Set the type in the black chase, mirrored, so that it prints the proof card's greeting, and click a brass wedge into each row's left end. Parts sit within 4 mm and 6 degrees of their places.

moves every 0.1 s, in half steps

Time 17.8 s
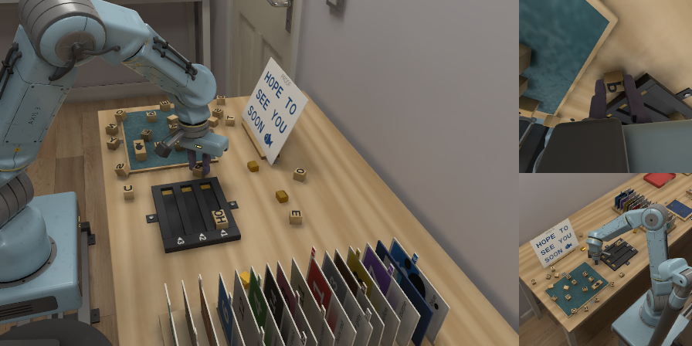C535 R471658472500600500591500460024e432558418

R500496500
R500480500500500500494
R501462498500506500500
R508450482500534500500
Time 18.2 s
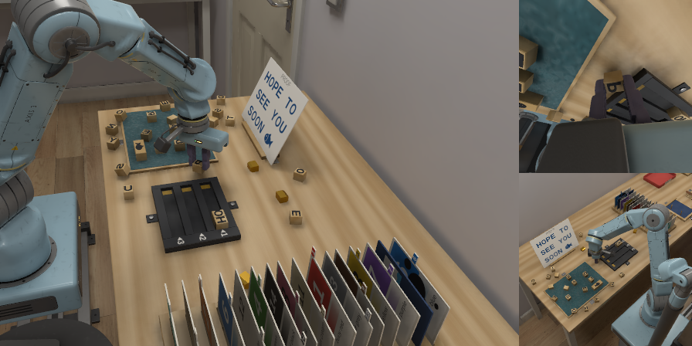C535 R471654471500600500591500458023e429556418

R517448464500566500500e452476494
R522464453500588500500e460480497
R526484448500600500500e472486503
R527496446500602500500e483492503
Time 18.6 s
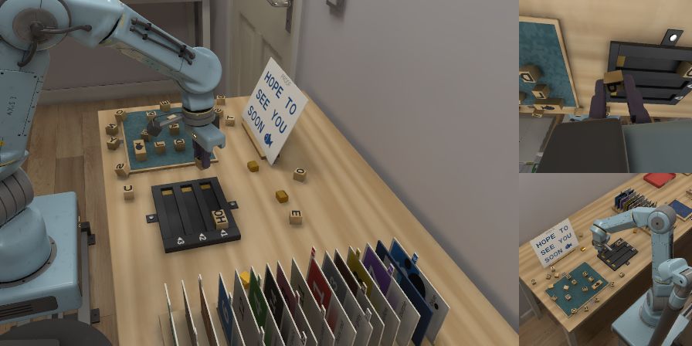C535 R475646462500600500549500413023e421552417

R527498446501604498500e488494503
R529500447501604498500
R527500446502602501500
R527500446502602501500
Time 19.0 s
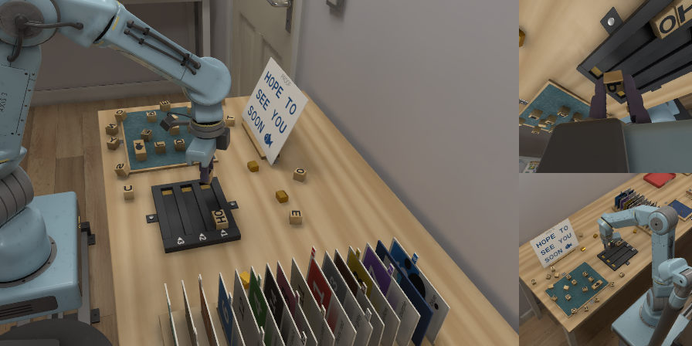C535 R481646450500600500472500404023e419550418

R527500446500602500500
R529506447500602500500
R526514448500598500500e514508493
R519522463500574500500
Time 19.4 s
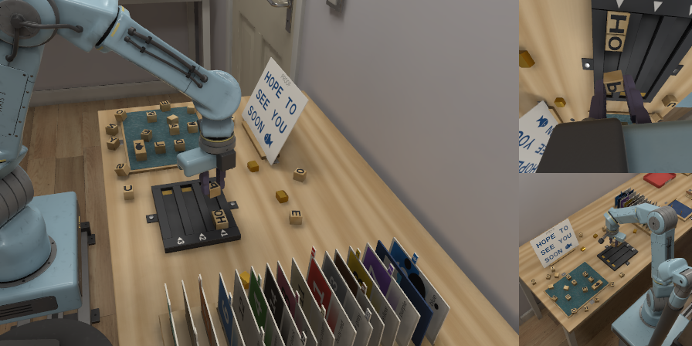C535 R487647438500600500413500451023e420551418

R510524478500540500500
R504516491500518500500
hold
hold
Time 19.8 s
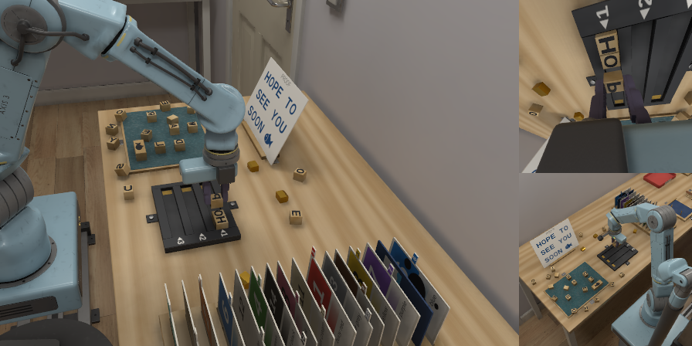C535 R488651435500600500405500468023e423552417

hold
hold
R500508500
R500518500
R500524500
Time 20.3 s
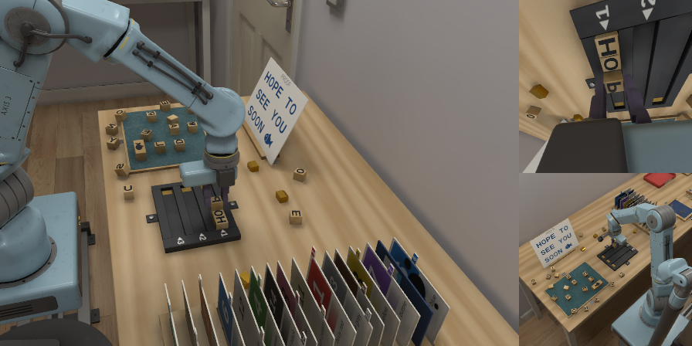C535 R488653435500600500405500468023e424553417

R500522500
R501516498
R502510496
hold
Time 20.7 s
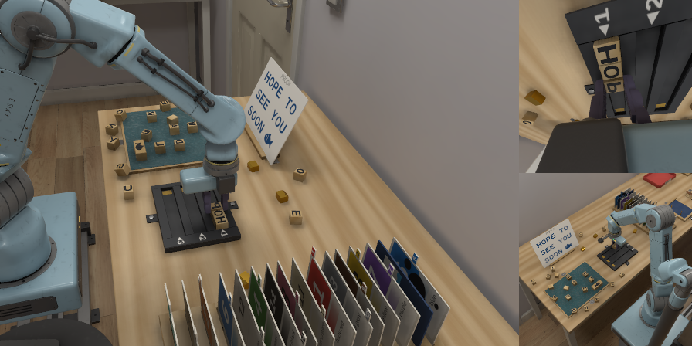C535 R488656435500600500405500468023e426554417

R501502498
hold
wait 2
R500500500500500500510
R500500500500500500507
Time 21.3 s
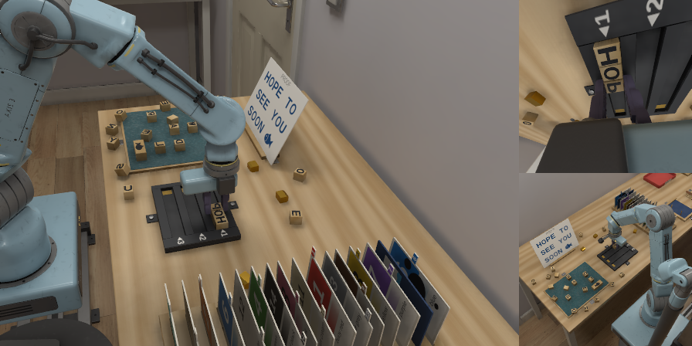C535 R488657434500600500405500468023e426554417

hold
hold
R502492501
R504480502
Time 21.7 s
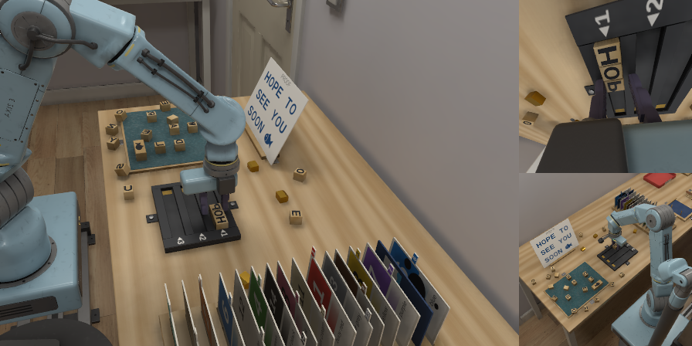C535 R488656434500600500405500468030e426554417

R495468511500496500500
R480458528500488500500
R461462552498478499504
R444480575498468499500
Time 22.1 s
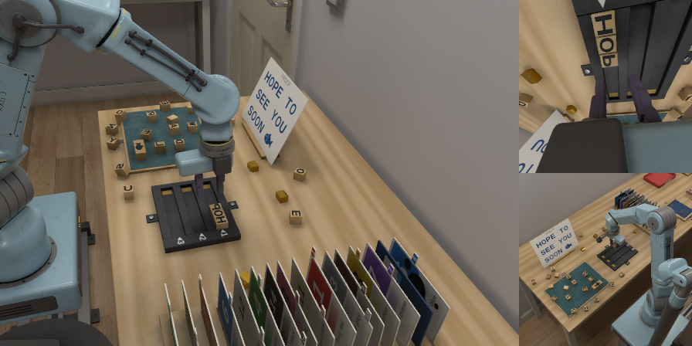C535 R484648441500600500409500459030e419551420

R433494593500460500500
R427498601500458500500e470488526
R424500604500456500500
R425502602501456503500
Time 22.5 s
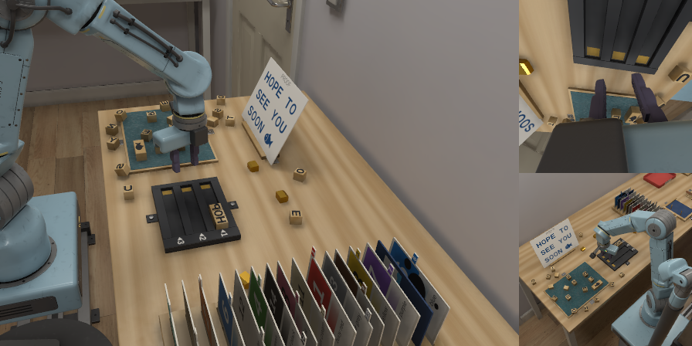C535 R469647463501600500426500433034e412548427

R425500602501456503500
R424500604500456500500
R424500604500456500500
R425502602500456500500
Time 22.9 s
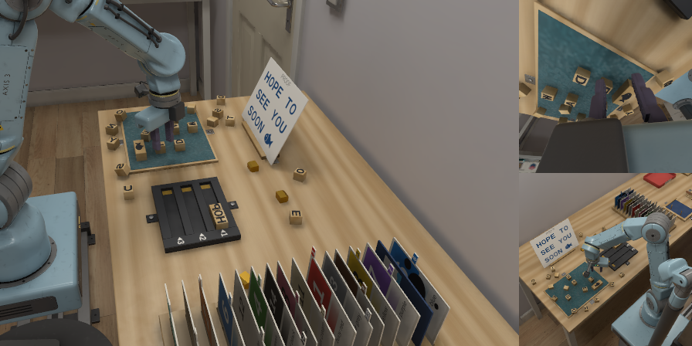C535 R452647486500600500452500412034e410547434

R431502594500460500500e521510531
R440504583502466501500
R457510561502474501500
R470518541500482500500
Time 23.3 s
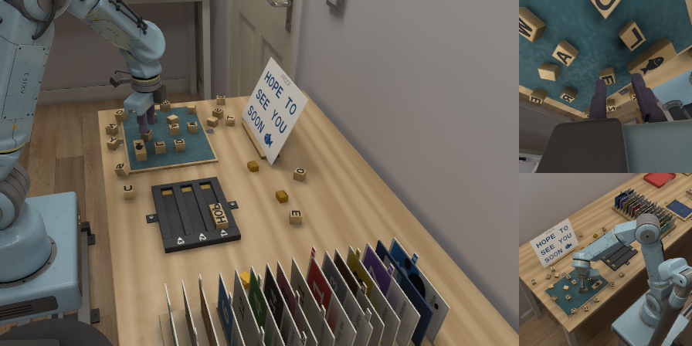C535 R439648504500600500477500403034e415550441

R486516520500490500500
R497508507
hold
hold
hold
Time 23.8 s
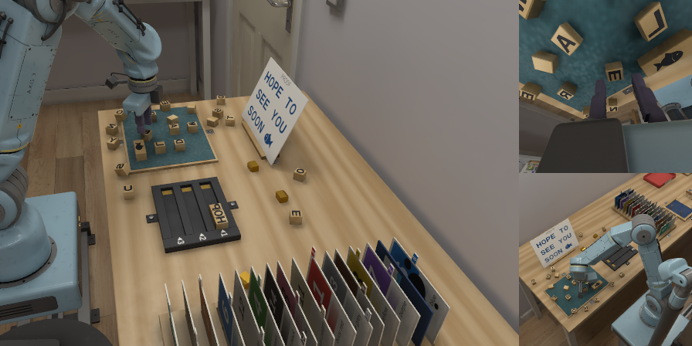C535 R437650507500600500481500402034e417551443

hold
R500512500501500503500
R500522500
R502524501
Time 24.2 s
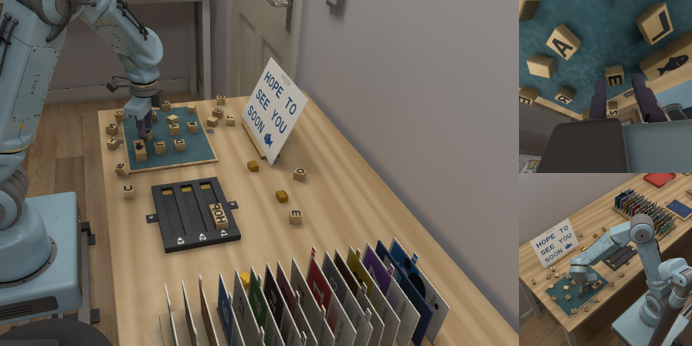C535 R437653506499600500481500402034e418552444

R500518500
R500512500
R500506500
R500504500
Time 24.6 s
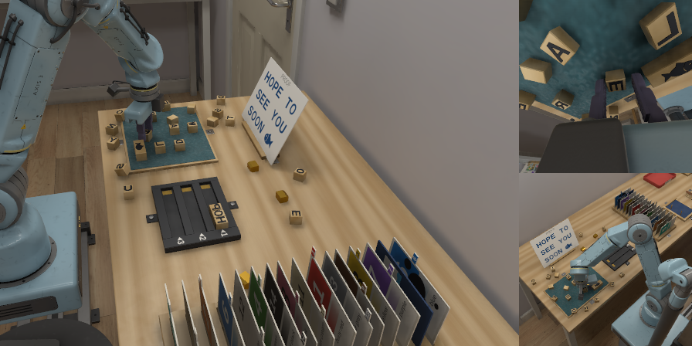C535 R437656507499600500481500402034e420552445

hold
hold
hold
R500500500500500500485
hold
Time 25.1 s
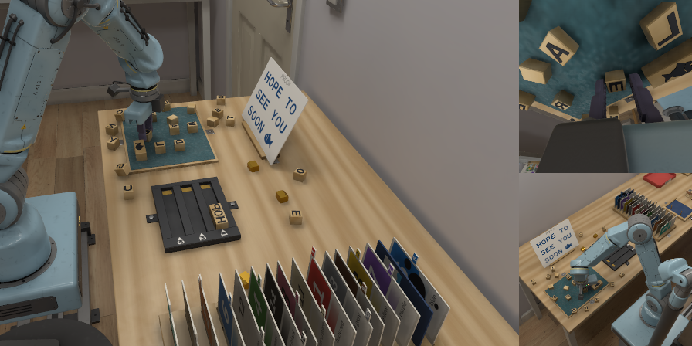C535 R437656507499600500481500402027e420553445

hold
hold
hold
R500500500500500500494
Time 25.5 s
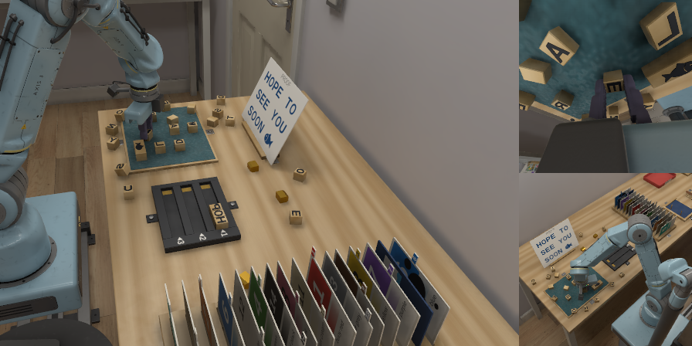C535 R437656507499600500481500402023e420553445

R500490500
R500472500
R508458488500504500500
R522450471500514500500
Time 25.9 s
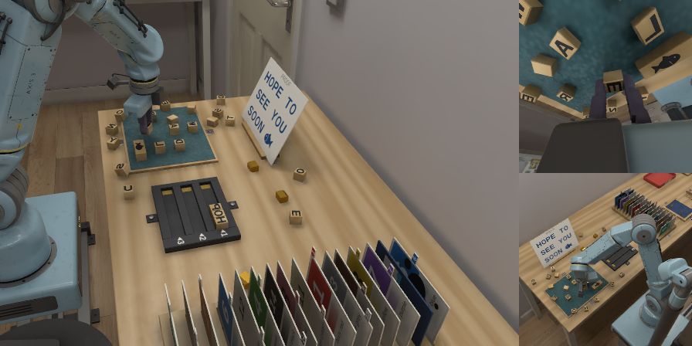C535 R438651506499600500480500402023e417551443

R539456448500524500500
R555476428500534500500
R567492412500540500500
R572498405498542499500e493494466
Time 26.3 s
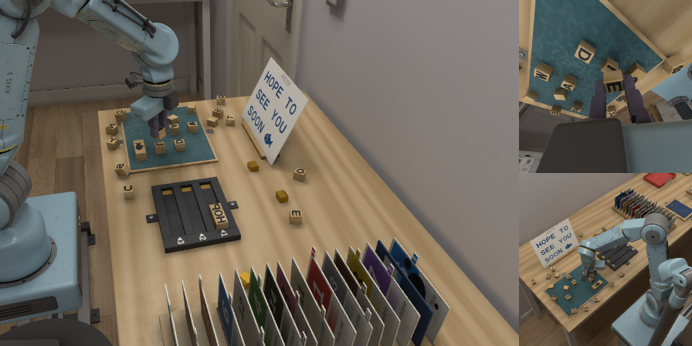C535 R449644490499600501457500409023e409547435

R574500402498546499500e500498467
R574500402500546500500e504500471
R573500403500546500500e511502472
R575500402500546500500
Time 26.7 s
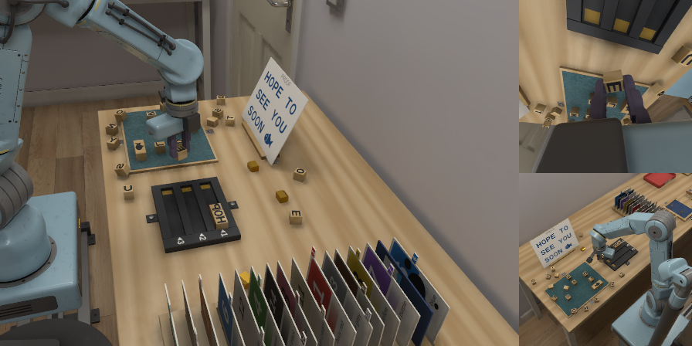C535 R465644469500600501429500430023e410547428

R575500402498544499500
R572500405498544499500
R565506415500540500500
R555514428500534500500
